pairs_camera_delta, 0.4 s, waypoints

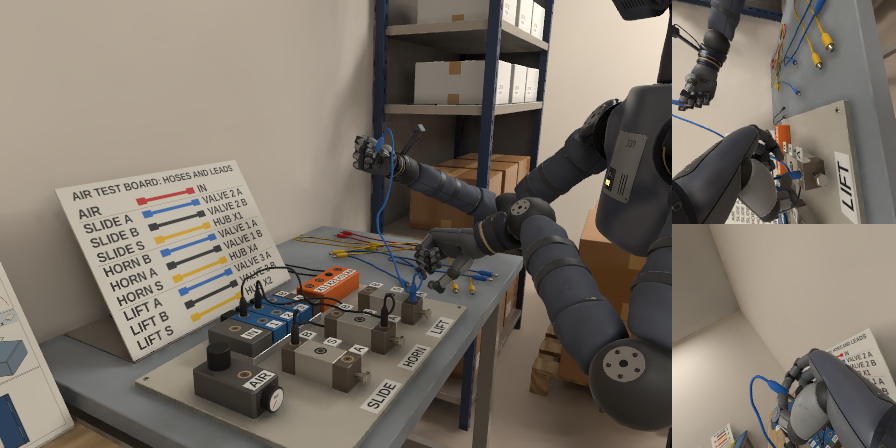R 84 -153 1030, 0 20 -98, -90 -43 -9, 0, tips 19 35 106, 19 55 107, 7 45 63, -10 43 56, -22 42 51. L 156 109 896, -71 71 4, 25 31 -92, 11, tips 18 -28 106, 18 -65 108, 6 -43 74, -10 -40 66, -21 -39 59. Base. Camera 1251, 0 -97 -25

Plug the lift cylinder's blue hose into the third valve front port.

R: position x=+0 y=+0 z=+0 thumb thumb_x=+2 thumb_y=+19 thumb_z=-11 index index_x=+5 index_y=-19 index_z=-15 middle middle_x=+0 middle_y=+0 middle_z=+0 ring ring_x=+0 ring_y=+0 ring_z=+0 little little_x=+0 little_y=+0 little_z=+0 | L: position x=+14 y=-53 z=+7 rotation rx=+0.8 ry=+8.3 rz=-8.8 grip=+1 thumb thumb_x=+0 thumb_y=+0 thumb_z=+0 index index_x=+0 index_y=-1 index_z=+0 middle middle_x=+0 middle_y=+0 middle_z=+0 ring ring_x=+0 ring_y=+0 ring_z=+0 little little_x=+1 little_y=+0 little_z=+0 | base forward=+0 left=+0 turn_left=+0.0
